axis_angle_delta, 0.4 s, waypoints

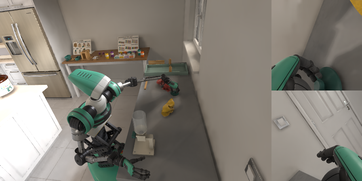R 602 -270 108, 82 54 -20, 58 -79 21, 96, tips 15 -12 123, 21 106 124, 4 106 125, -13 107 122, -28 104 102. L 570 674 34, 5 36 -93, -99 14 0, 29, tips 15 -24 124, 24 -68 126, 6 -69 125, -10 -40 66, -22 -39 60. Base. Camera 864 -739 992, -41 74 -54, 90 41 -12

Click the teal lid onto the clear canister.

right thumb: 0.0 0.0 0.0; index: 0.0 0.0 0.0; ring: 0.0 0.0 0.0
left gripper: 1.7; thumb: 0.0 -0.4 0.0; index: 0.0 0.9 0.0; middle: 0.0 0.8 0.0; ring: 0.0 0.0 0.0; little: 0.0 0.0 0.0
